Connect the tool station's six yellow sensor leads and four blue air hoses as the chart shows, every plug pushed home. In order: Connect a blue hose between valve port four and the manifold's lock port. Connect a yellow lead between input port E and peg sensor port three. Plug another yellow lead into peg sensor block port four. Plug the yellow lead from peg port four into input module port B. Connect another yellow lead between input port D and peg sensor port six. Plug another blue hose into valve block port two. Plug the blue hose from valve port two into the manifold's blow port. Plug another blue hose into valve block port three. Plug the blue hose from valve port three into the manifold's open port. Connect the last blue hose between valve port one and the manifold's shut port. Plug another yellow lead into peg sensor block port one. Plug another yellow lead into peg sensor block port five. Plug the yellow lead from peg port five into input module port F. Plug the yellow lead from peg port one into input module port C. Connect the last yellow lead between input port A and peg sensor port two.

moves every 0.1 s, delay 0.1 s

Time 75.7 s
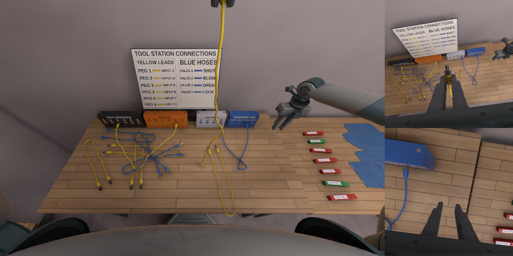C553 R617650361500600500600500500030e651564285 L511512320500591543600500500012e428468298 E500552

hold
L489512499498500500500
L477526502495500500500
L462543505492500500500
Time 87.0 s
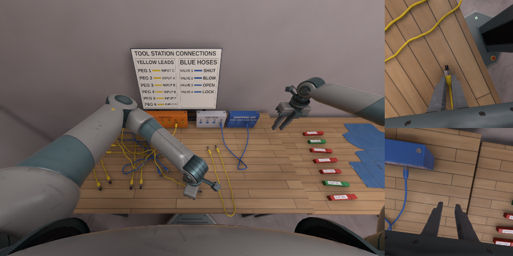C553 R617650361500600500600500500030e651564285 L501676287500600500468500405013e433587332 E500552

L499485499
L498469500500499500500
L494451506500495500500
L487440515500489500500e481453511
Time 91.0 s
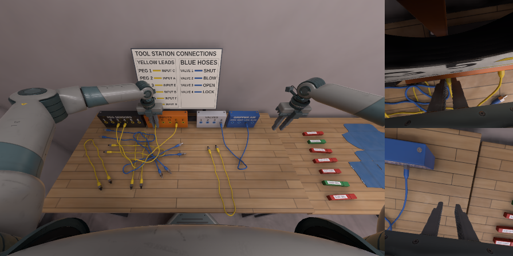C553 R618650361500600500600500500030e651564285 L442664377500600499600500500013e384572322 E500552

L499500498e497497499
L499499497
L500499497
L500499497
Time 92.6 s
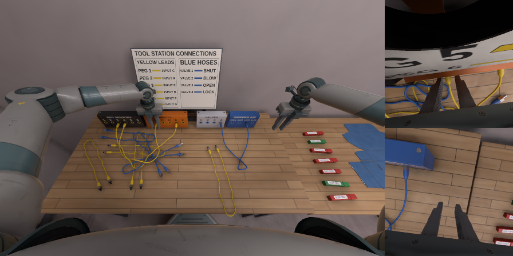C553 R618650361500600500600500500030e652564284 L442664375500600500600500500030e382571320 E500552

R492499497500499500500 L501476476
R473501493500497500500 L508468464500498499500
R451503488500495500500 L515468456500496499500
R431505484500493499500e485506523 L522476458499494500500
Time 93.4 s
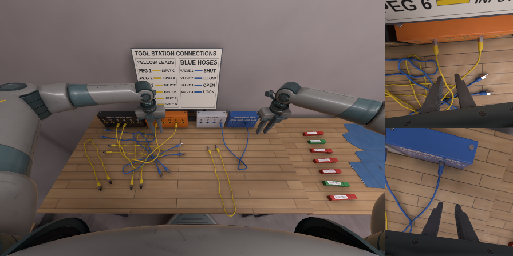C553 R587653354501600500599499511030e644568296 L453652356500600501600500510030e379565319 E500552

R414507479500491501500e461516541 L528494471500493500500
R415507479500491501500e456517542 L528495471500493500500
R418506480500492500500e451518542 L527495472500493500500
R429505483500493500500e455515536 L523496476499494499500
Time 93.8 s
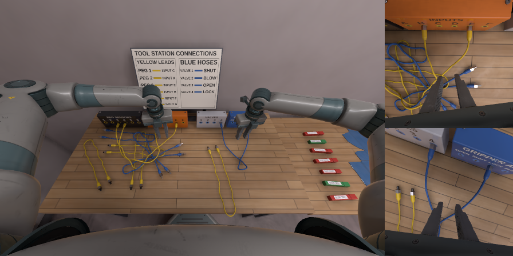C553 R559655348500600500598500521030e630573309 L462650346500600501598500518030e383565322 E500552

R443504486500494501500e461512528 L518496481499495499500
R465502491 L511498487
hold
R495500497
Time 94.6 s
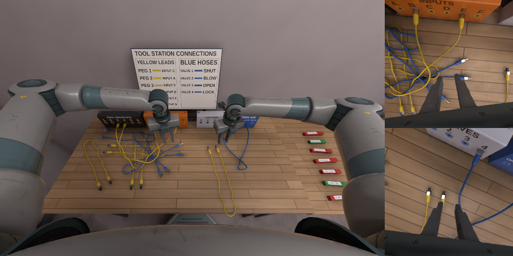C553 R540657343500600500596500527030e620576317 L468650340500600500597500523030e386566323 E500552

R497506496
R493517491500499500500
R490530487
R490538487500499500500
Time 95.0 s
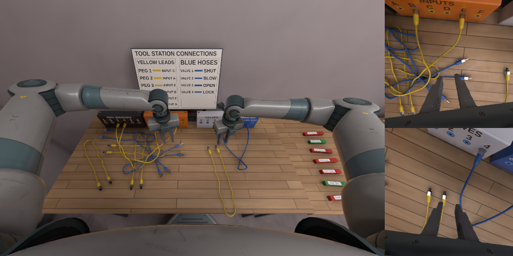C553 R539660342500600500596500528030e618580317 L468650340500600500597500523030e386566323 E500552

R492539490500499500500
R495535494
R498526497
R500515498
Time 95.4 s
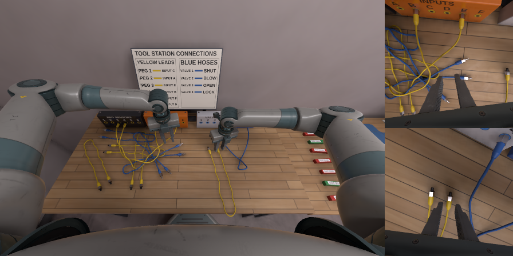C553 R537673339500600500596500529030e616587316 L468650340500600500597500523030e386566323 E500552

hold
hold
hold
hold
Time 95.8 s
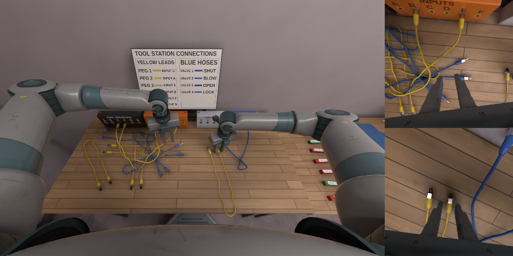C553 R537676339500600500596500529030e616588315 L468650340500600500597500523030e386566323 E500552

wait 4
R500499499500500500470
hold
hold
hold
R500491499
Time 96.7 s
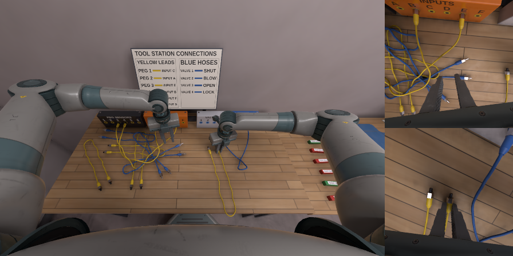C553 R537676339500600500596500529012e616588315 L468650340500600500597500523030e386566323 E500552

R500477499e502486505
R504459498 L504500499
R510442496500502500500 L511500498
R525440491500504500500 L527503498501499500500
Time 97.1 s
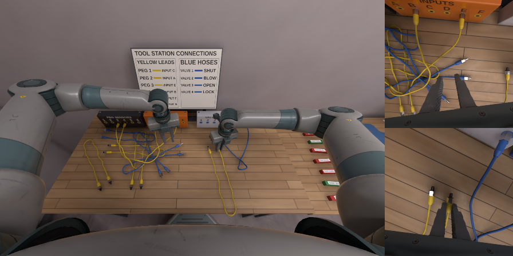C553 R537667339500600500596500529012e619581316 L469650340500600500597500523030e388566324 E500552

R544452485499508500500 L549506497
R561468480499511500500 L568509497500499501500
R570481477499513500500e556479452 L579510496500499501500e576514525
R573488475499513499500e555480445 L581510496500498500500e578514521
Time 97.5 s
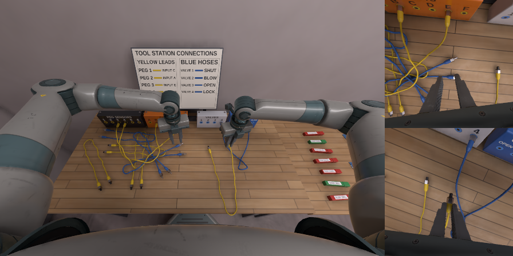C553 R552652334499600500598500519012e635573305 L485652340500600500597500524030e406571331 E500552

R571491475499513499500e551481442 L580510496e577513515
R563492477500512499500 L571510496501498499500
R552492481500510499500 L559508497
R536494486500507499500 L540505497
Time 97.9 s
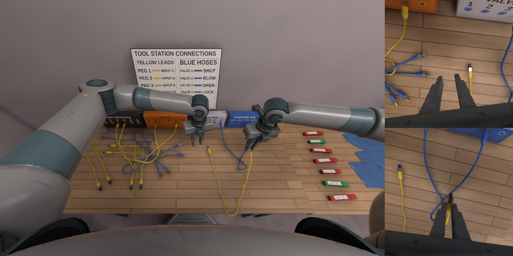C553 R574649327500600500600500505012e650567286 L510656339499600499596501526030e429575335 E500552

L522502498
hold
R500499499
hold
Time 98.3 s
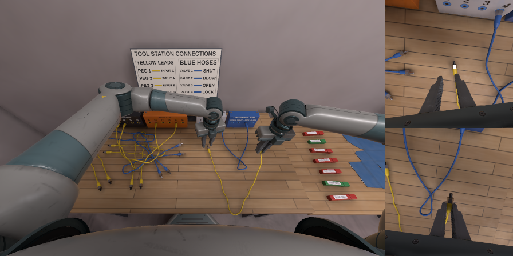C553 R581649325500600500600500500012e652566282 L518657339500600500596500527030e434576336 E500552

R500499499 L499499499
hold
L500500499
L504510499500502500500
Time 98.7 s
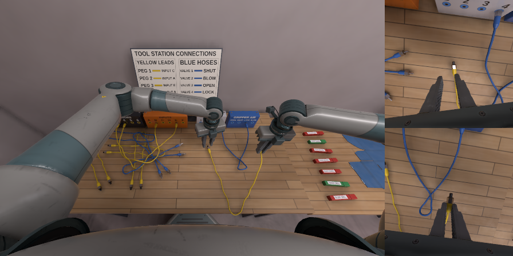C553 R582649325500600500600500500012e653566281 L519657339500600500596500527030e435576336 E500552

L510523499500503500500
L513534499500504500500
L512540498500504500500e518522494
L508538498
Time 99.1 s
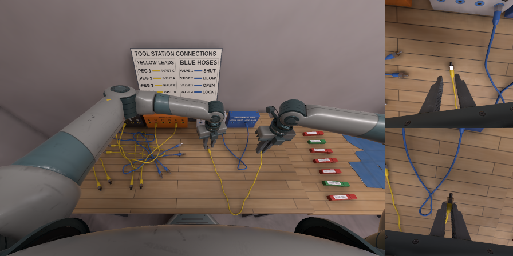C553 R582649325500600500600500500012e653566281 L522665339500600500597500523030e439582334 E500552

L504532498
L500521499
hold
hold
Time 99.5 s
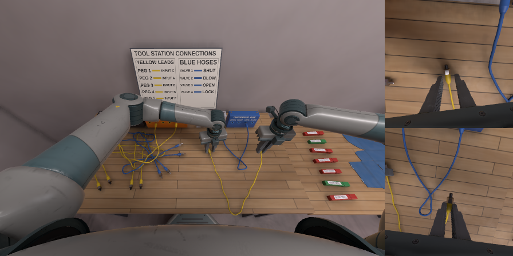C553 R582648325500600500600500500012e653566281 L524675338500600499598500522030e441587333 E500552

hold
hold
L500499499501500500471
hold
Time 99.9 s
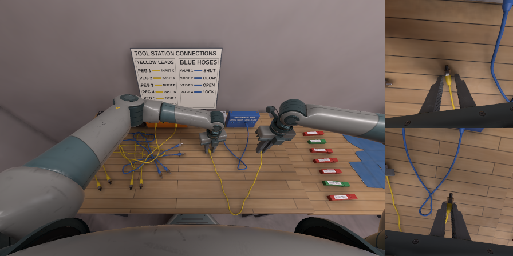C553 R582648325500600500600500500012e653566281 L524676339500600500598500522018e441587333 E500552

hold
hold
L499497499
L499485499
R498498499 L498470499
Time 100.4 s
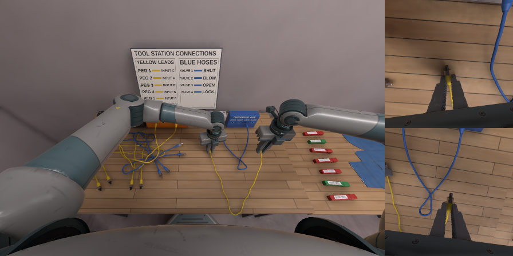C553 R582648325500600500600500500012e653566281 L524675338500600500598500522012e441586333 E500552

R494494500 L494450500500501500500
R488488501 L487435500e485461511
R478478504 L477427501499502500500e475453511
R468468506 L467427502499502500500
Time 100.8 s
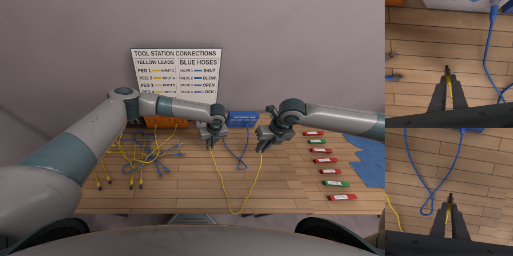C553 R580646325500600500600500500012e651565284 L521659339500600501598500521012e436575336 E500552

R457458508 L456431503499503500500
R450453509e471485546 L449435503499503500500
R445449511e464481551 L444438504499504501500
R443449511e459479552 L441441504499504501500
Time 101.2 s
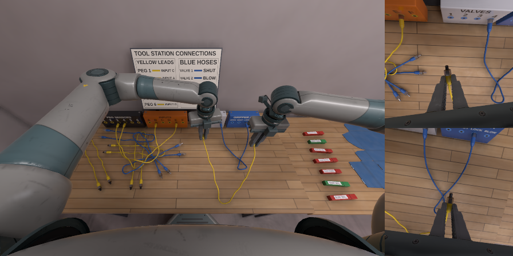C553 R566633328500600500600500500012e642561298 L508636340501600501598499518012e420561336 E500552

R438453512e452479554 L436447504499504501500
R434460512e445480554 L431454504500504501500
R427469514 L426465505500504500500
R423477515 L421475506500504500500
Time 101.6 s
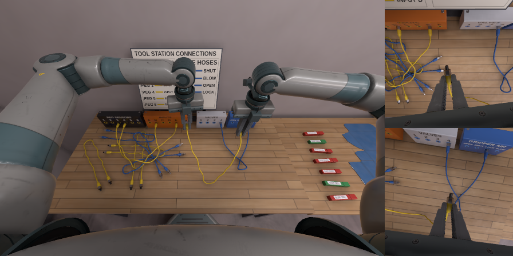C553 R546618333500600500600500500012e625554316 L487619342500600501599500513012e399550331 E500552

R420485516 L419484506499504500500
R419490516 L418489507499504501500e434494461
R420492516 L418491506500504501500
R420493515 L418492506500504501500
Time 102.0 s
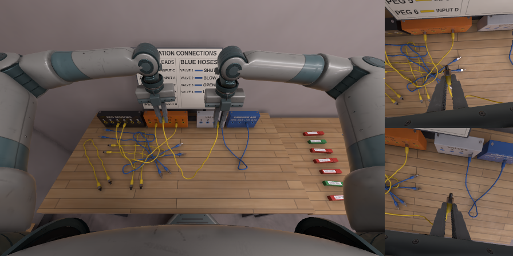C553 R520613338501600499600499500012e600551331 L461613344501600500600499508012e376548317 E500552

R420493515e423495524 L419492506500504501500
R420494516 L419493506500503501500
R421498518 L421497508500503501500
R424506519 L424504510500503501500
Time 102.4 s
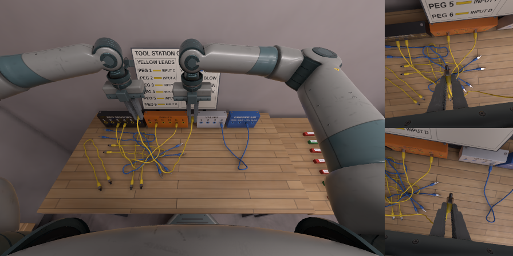C553 R493612344501600499600499500012e573551338 L433612347501600500600499504012e358549301 E500552

R434522523 L437521515500503501500
R447540526 L453538519
R465558528e463532497 L475556523501502501500
R480569529e474537496 L492567526
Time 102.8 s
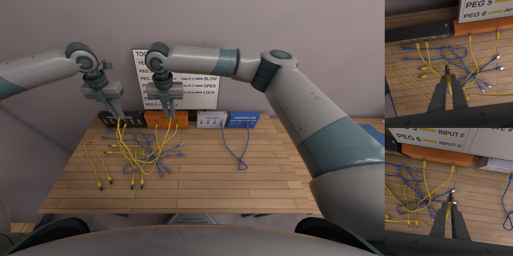C553 R471620352501600499600499500012e553557339 L413621353501600499600499501012e353554293 E500552

R491574529 L504573526e516530519
R495575527 L508574526
R497571525502500501500 L508570524
R498565521 L506564521
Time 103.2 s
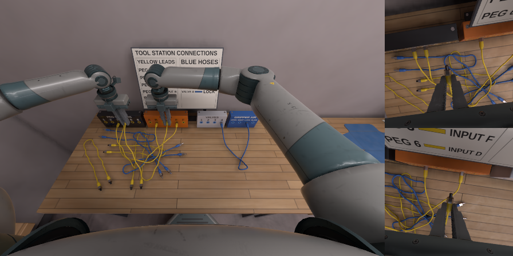C553 R466643361501600499600499500012e546569336 L412643361500600499600500500012e358563299 E500552

R501555518 L505553517
R502544514 L504543513
R503528509 L504528508
R503514504 L503514504
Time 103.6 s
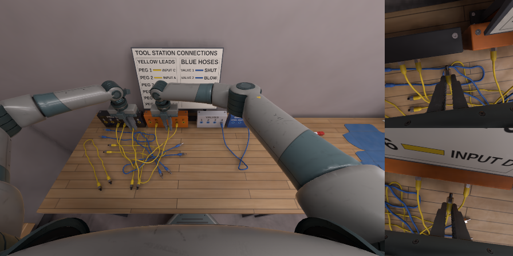C553 R465661367500600500600500500012e543579334 L413661367500600500600500500012e363571302 E500552

hold
hold
hold
hold
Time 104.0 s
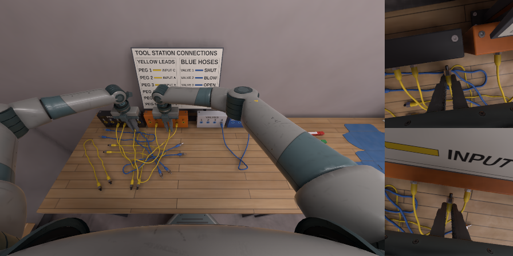C553 R465663368500600501600500500012e542579334 L413664368500600501600500500012e363572303 E500552

hold
hold
R502499499 L503498499
hold
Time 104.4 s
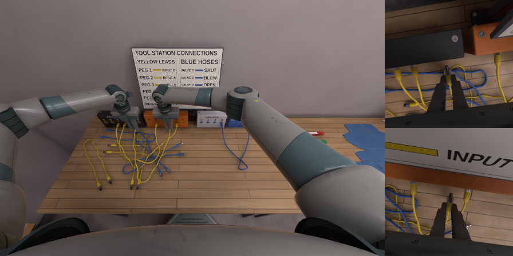C553 R466663368500600500600500500012e542579334 L413664368500600500600500500012e363572303 E500552

hold
R502499499
L501498499
hold
hold
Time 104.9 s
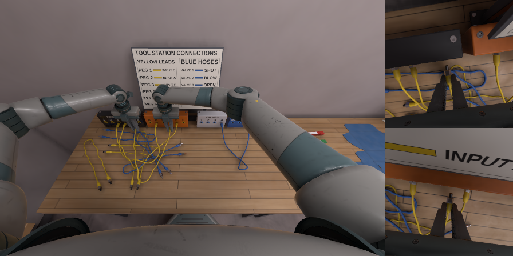C553 R466663368500600500600500500012e543579334 L414664368500600501600500500012e363572303 E500552

R499499504 L503498503
R496499509499500500500 L505499508499500500500
R496499513 L506499512e513499513
R498499515 L504499515
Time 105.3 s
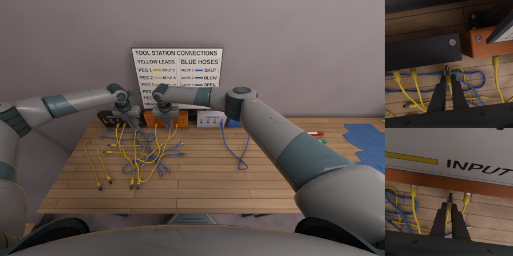C553 R465664370500600499600500500012e540580333 L415664370500600500600500500012e365572305 E500552

R500498516 L502499516
R501498516 L501498516
R501498516 L501498516
R501499518 L501498518
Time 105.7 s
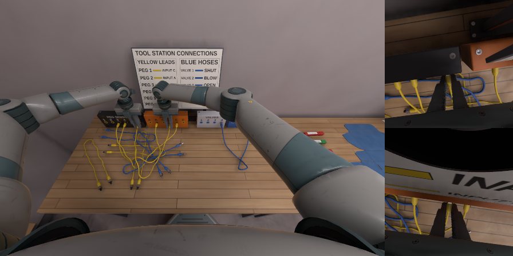C553 R464664375500600498600500500012e535580333 L415664375500600498600500500012e369572309 E500552

R501499516 L501498517
L501498514
R501499504e504496501 L501499504
R501500497e510496503 L501499498
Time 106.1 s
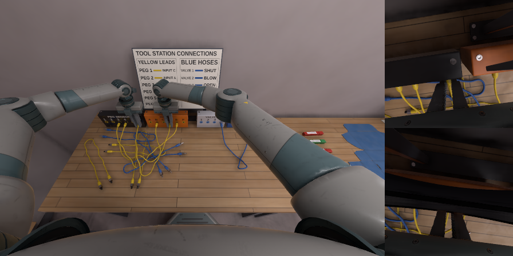C553 R464664378501600497600499500012e533580334 L415664378500600497600500500012e371573312 E500552

R501499496 L501499496
hold
R502499497
L501498498
